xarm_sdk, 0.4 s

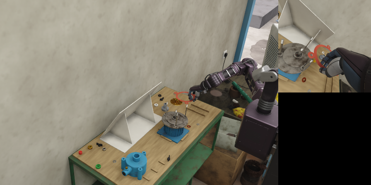R 465 -150 240, 4 -1 -100, 99 -11 4, 6, tips 12 31 104, 20 50 105, 5 50 105, -9 35 47, -18 35 43. Base. Camera -137 1255 1238, 49 -68 -54, -80 -60 5
arm.set_servo_cartesian([465.4, -150.2, 240.3, 177.5, 0.1, 84.0])
arm.set_gripper_position(60)
arm.move_thumb(12.4, 31.4, 104.0)
arm.move_index(19.6, 49.6, 104.8)
arm.move_middle(5.0, 49.7, 104.7)
arm.move_ring(-8.9, 35.3, 47.3)
arm.move_little(-18.5, 35.3, 42.5)
base.move(0.0, 0.0, 0.0)

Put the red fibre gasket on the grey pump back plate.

arm.set_servo_cartesian([468.3, -70.1, 245.9, 177.5, -0.1, 83.7])
arm.set_gripper_position(0)
arm.move_thumb(14.2, 46.3, 98.5)
arm.move_index(19.0, 42.1, 102.3)
arm.move_middle(4.8, 42.6, 101.2)
arm.move_ring(-8.6, 35.0, 47.7)
arm.move_little(-18.2, 35.3, 42.3)
